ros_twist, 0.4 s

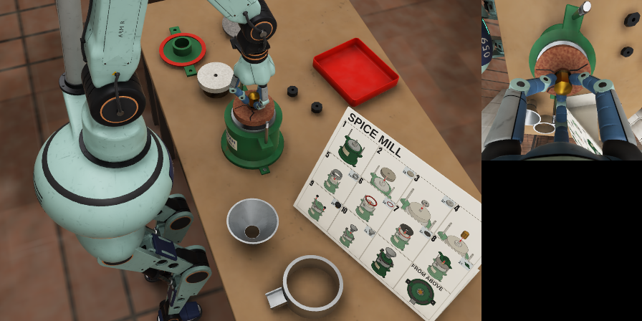R 295 -4 184, 1 0 -100, 94 -33 1, 20, tips 0 -17 146, 17 12 146, -14 7 146. Base. Camera -63 -894 1275, 20 54 -82, 94 -34 0

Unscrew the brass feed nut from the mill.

twist: {linear: {x: 0.003, y: 0.001, z: 0.000}, angular: {x: 0.00, y: 0.00, z: 1.97}}
gripper: {position: 0.005}
thumb: {thumb_x: 0.000, thumb_y: 0.000, thumb_z: 0.000}
index: {index_x: 0.002, index_y: -0.002, index_z: 0.000}
middle: {middle_x: 0.002, middle_y: 0.001, middle_z: 0.000}
cmd_vel: {linear: {x: 0.000, y: 0.000}, angular: {z: 0.000}}
